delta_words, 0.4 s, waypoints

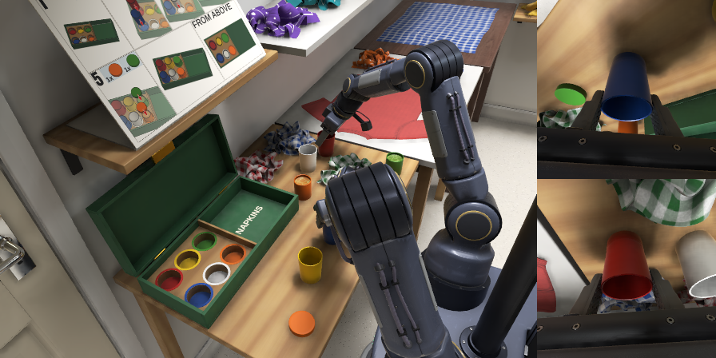R 123 740 1094, -39 88 26, -56 0 -83, 58. L 102 740 719, -12 88 45, -96 0 -27, 56. Base. Camera 802, -5 64 77, 100 8 0

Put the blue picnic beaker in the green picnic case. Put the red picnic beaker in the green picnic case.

R left 1 up 1 tipaway 0 close 5 L down 1 tipaway 0 close 3 B500500500
